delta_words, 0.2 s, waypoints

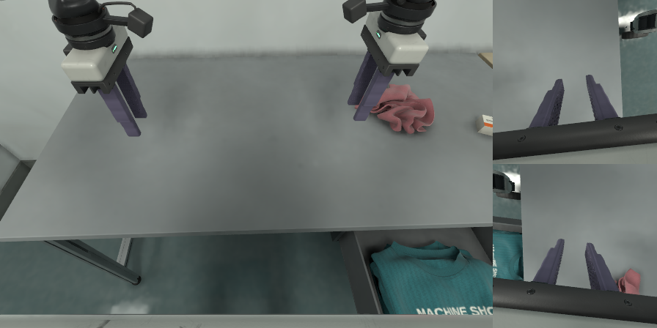R 237 345 398, 0 100 1, -1 -1 100, 38. L -223 345 356, 0 100 1, 0 1 -100, 40. Base. Head 0 54. Camera 720, 0 81 58, 100 0 0

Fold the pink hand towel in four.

R down 2 away 3 tipaway 0 L down 2 away 3 tipaway 0 B535500517
